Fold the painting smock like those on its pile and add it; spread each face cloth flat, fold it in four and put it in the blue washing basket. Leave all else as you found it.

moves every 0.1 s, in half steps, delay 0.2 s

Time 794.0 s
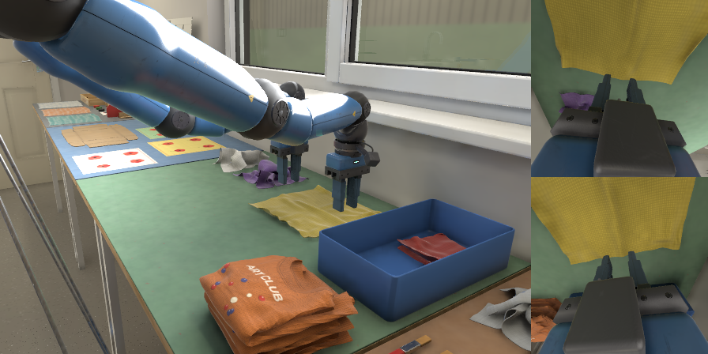C518 R547598481500600500585500553032e495530420 L517598528500600500415500447032e448545486

R500520500e498540500 L500522500e500534502
L500506500
hold
hold
hold
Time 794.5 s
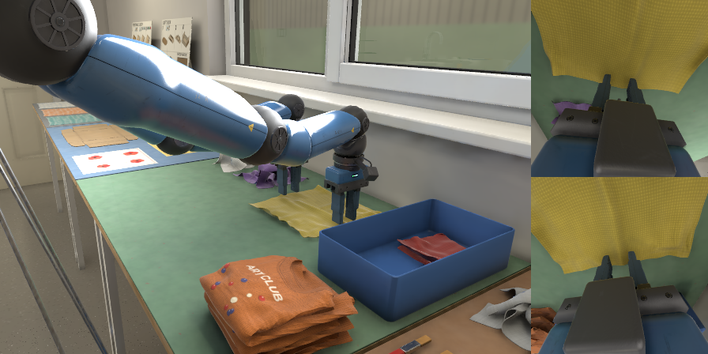C518 R547605481500600500585500553032e495539419 L517605528500600500415500447032e448554486

hold
R500504500 L500504500
R498506500 L498506500498500500500
R498508498 L498508500
R498510498 L498510500
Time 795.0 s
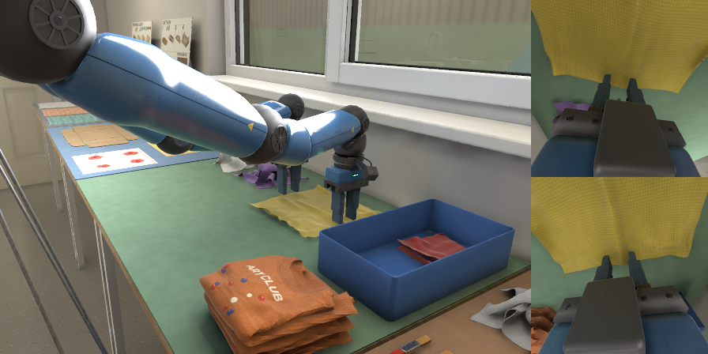C518 R546605481500600500585500553032e495539419 L517605528500600500415500447032e448553486

R498510500498498500500 L500510500
R500506500 L500506500
R500502500 L500502500
hold
hold
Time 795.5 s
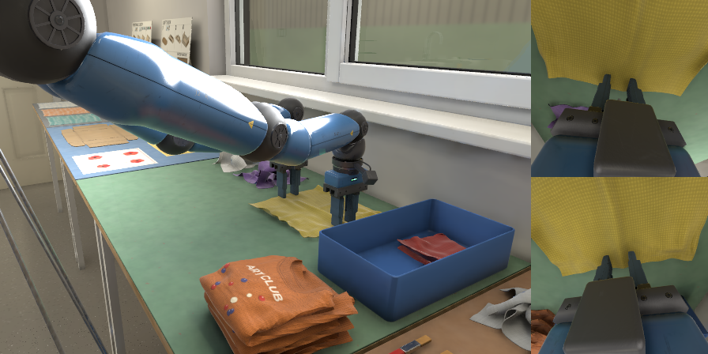C518 R546607480500600499584500554032e495538420 L516607528500600499415500447032e448553487

hold
R500502500 L500502498
R500504500 L500506500
L498508500
R500502500500500500493 L498506500500500500493
R500504500
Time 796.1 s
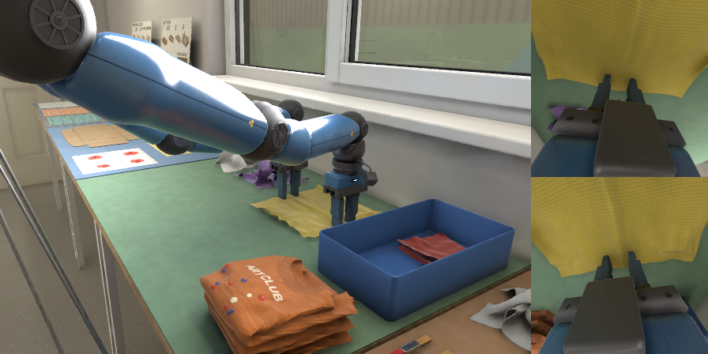C518 R546608480500600499584500554032e495538420 L516608528500600500415500447032e448554486

R500504500
R500506500 L500506500500500500504
L500506500500500500505
hold
R500506500500500500494 L500506500498500500493
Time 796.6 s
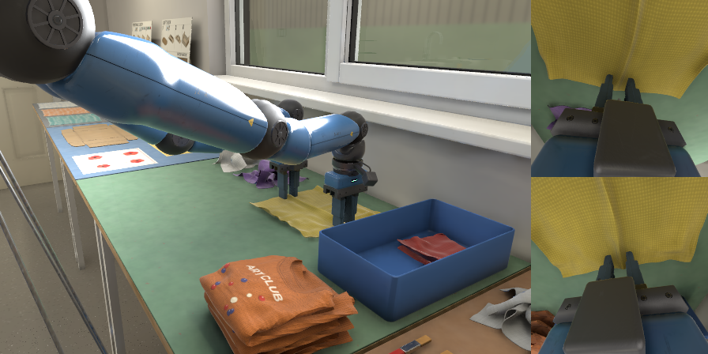C518 R546608480500600500584500554025e496537420 L516608528500600500415500447025e448554486

hold
hold
hold
R498506500500500502493 L500506500500500502494
hold
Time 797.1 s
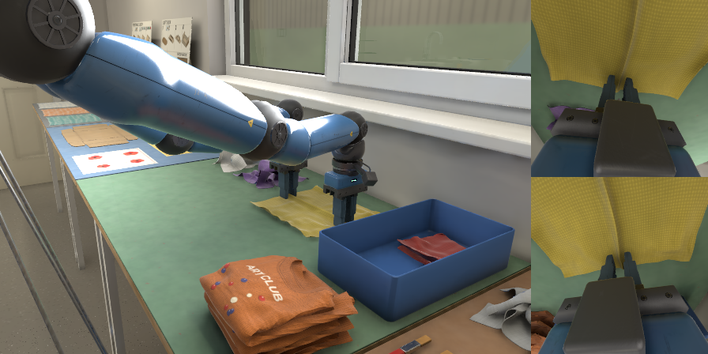C518 R546608480501600500584500554019e495538420 L516608528501600499415500447018e448554487

hold
hold
R500506498500500500496 L498508500500500500496
hold
R500506498500500500495 L498508500500500500495
hold
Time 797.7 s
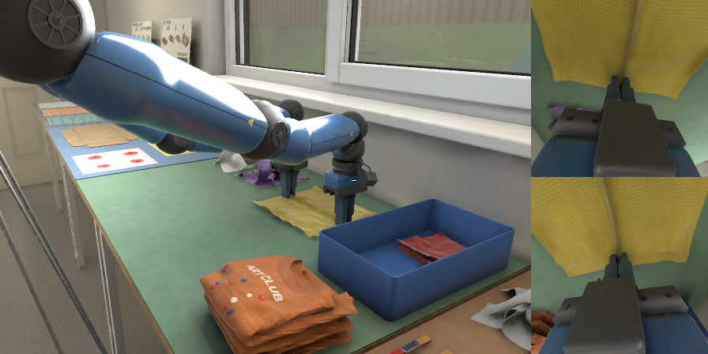C518 R546608481500600500584500554007e495538420 L516608528500600500415500447007e448553487

L498508500
hold
R498508500
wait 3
R500502500 L500502500
R500490500e502482500 L500490500e500484500
R500472500e502464500 L500472500e500466500
R498454498e500458500 L498454500e500456500
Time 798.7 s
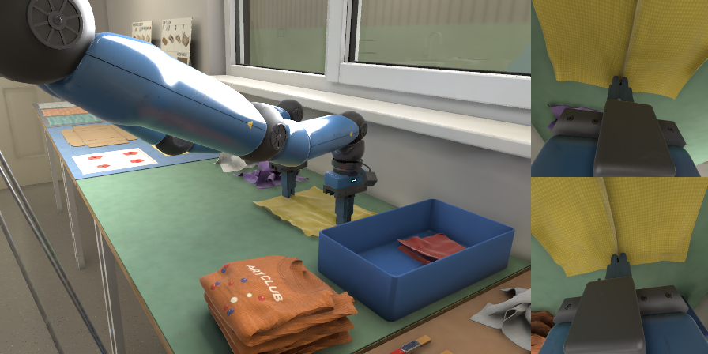C518 R546608480501600500584500554003e495538420 L516608528501600500415501447002e448554486

R496446497e498460498 L498446498e500454500
R498444498e500458500 L498446498e500454500
R500454498e500456500 L500452500e500456500
R500460500e502456500 L500458500e500456502
R500466500e502452502 L500466500e500456500
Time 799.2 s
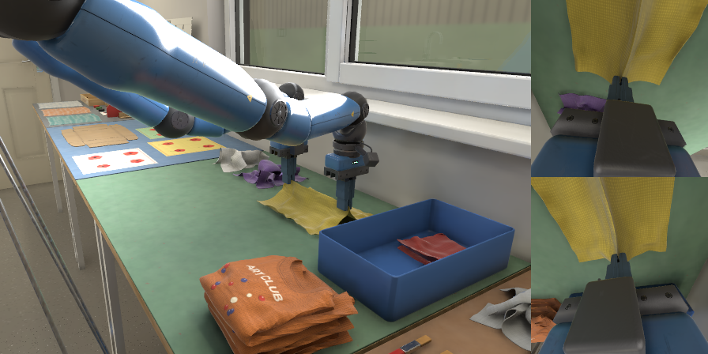C518 R546596480500600500584500554003e495528420 L516596527500600500415500447002e448543486

R500480500e502462502 L500480500e500468500
Re502484502
hold
hold
R500498500
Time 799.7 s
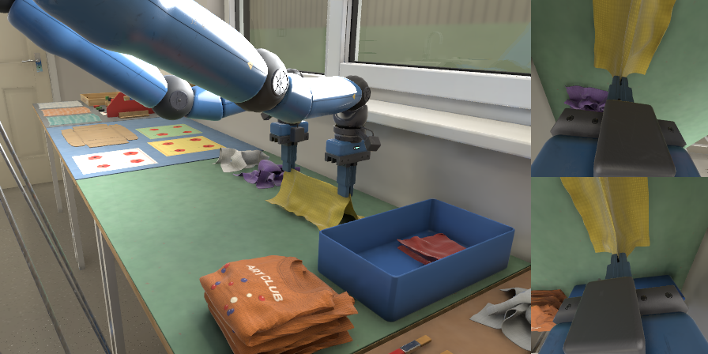C518 R546589480500600500584500554003e495518420 L516589527500600500415500447002e448533486

hold
hold
R498488498500502498500 L498488498500500498500
R497478495503502494500 L496478497503500494500
R491466491505500491500 L491466495505500491500
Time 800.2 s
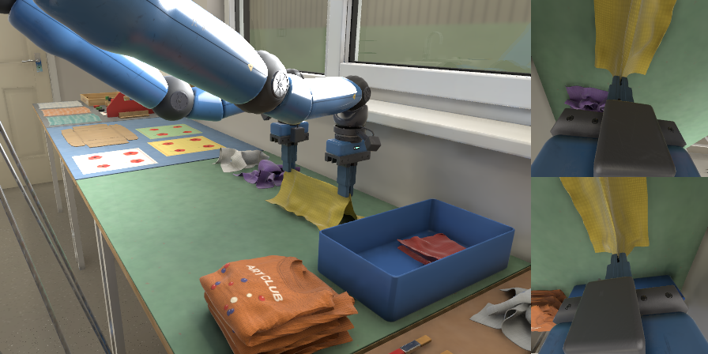C518 R546589480500600500584500554003e495518420 L516589528500600500415500447002e448534486

R488458488508502489500 L487458490508500489500
R486456486508502489500 L485456490508502489500
R484462485506500489500 L483462489508502489500
R480472487506500487500 L482470487508500489500
R476478486508500487500 L478480486508500489500
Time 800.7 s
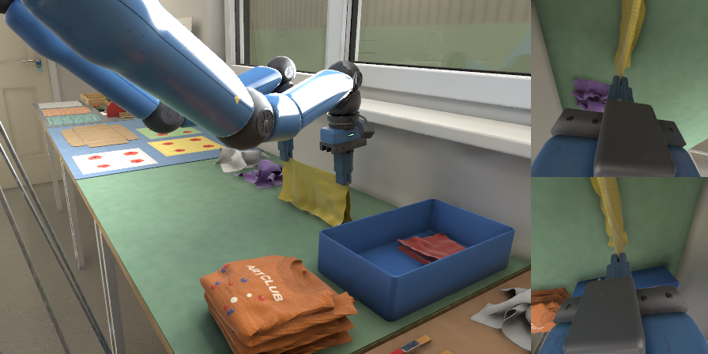C518 R544580478508599506585490552003e489533414 L514580526509599505416510447002e443541483

R470482481508500489500 L472484484508500489500
R467484479506500489500 L465484478508500487500
R461486476506500487500 L461484476508500487500
R460488474508500487500 L459486476506500489500
R458490473508500489500 L458490473505500491500
